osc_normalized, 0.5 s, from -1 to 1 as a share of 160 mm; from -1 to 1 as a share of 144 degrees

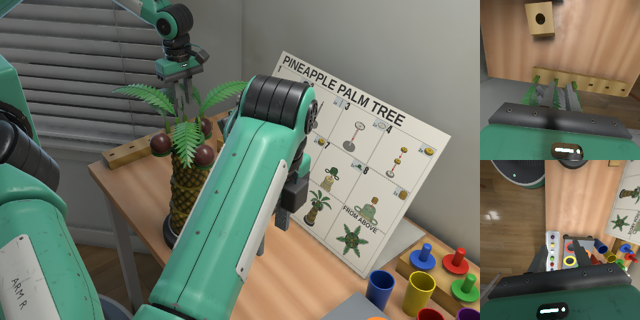R 327 -521 242, 0 0 -100, 98 18 0, 51. L 563 44 118, -1 -7 -100, -100 7 0, 21. Camera -1 -835 727, 52 60 -61, 76 -65 0

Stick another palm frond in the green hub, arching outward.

[0.000, 0.000, 0.000, 0.000, 0.000, 0.000, 0.06, 0.043, 0.071, -0.049, 0.000, -0.002, 0.005, 0.62]
